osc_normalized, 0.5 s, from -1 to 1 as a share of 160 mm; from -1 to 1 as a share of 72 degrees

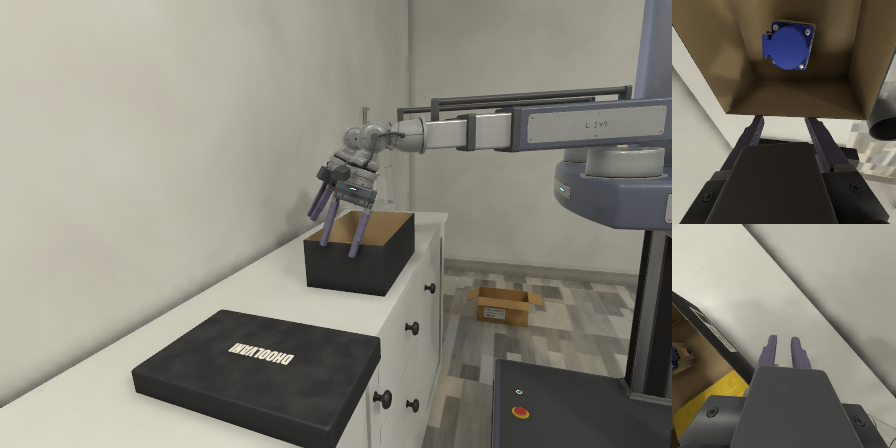R 778 230 127, 46 27 -85, 67 -73 13, 20. L 615 431 112, 28 24 -93, -96 7 -27, 60. Camera 303 1128 357, 40 -88 -25, -92 -40 -6

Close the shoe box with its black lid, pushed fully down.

[0.000, -0.001, 0.000, 0.000, 0.000, 0.000, 0.49, -0.001, -0.049, -0.003, 0.000, 0.000, 0.000, -0.50]
